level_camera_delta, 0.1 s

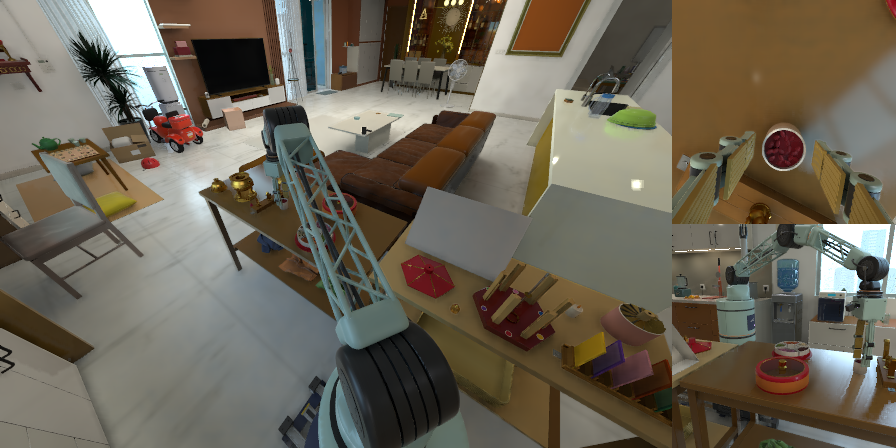R -306 729 1099, 0 100 0, -28 0 -96, 74. Base. Camera 796, 0 64 77, 100 0 0

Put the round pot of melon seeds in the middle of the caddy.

R500503500500500500473
